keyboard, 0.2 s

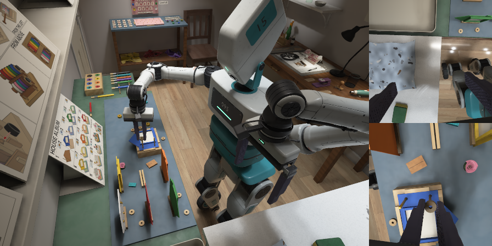R -188 781 791, -1 100 0, -100 -1 -3, 21. L 204 509 367, 0 100 0, -45 0 89, 128. Base. Camera 912, 2 65 76, 100 -3 0

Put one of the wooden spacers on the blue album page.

R> f6 x21
